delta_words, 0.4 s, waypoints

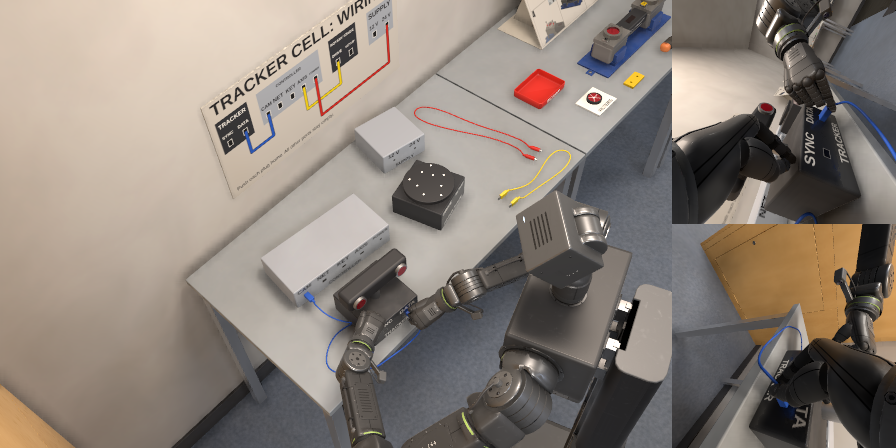R 34 1618 894, -35 83 43, -76 1 -65, 0, tips 15 32 105, 14 44 106, 6 38 53, -9 35 47, -18 35 43. L -76 1573 866, -10 79 60, -55 46 -70, 0, tips 8 -40 102, 17 -41 105, 5 -37 58, -8 -35 51, -18 -34 46. Base. Camera 1663, -9 79 60, 99 11 0

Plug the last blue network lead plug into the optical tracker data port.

R right 1 away 1 tipaway 0t499520492i504480491m500500500r500500500l500500500 L right 1 down 8 away 1 tipnear 1t502501500i501501500m500500500r500500500l500500501 B500500500
